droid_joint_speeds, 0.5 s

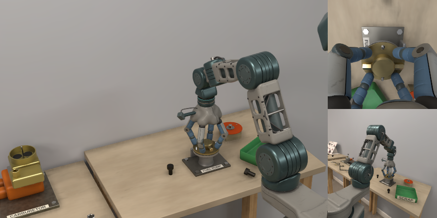R joints 13 3 20 102 -1 58 52, 605 -143 92, 0 0 -100, 39 -92 0, 62, tips 0 -41 158, 41 0 157, 0 41 158, -40 0 158. Torso joints 591. Base. Camera -461 1125 1142, 62 -62 -48, -72 -69 -4

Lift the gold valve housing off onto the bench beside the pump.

[0.00, 0.00, 0.00, 0.00, 0.00, 0.00, 0.00, 0.71, 0.000, 0.021, 0.000, -0.018, 0.000, 0.000, 0.000, -0.017, -0.001, 0.020, 0.000, 0.000, 0.000, 0.000, 0.000, 0.000]
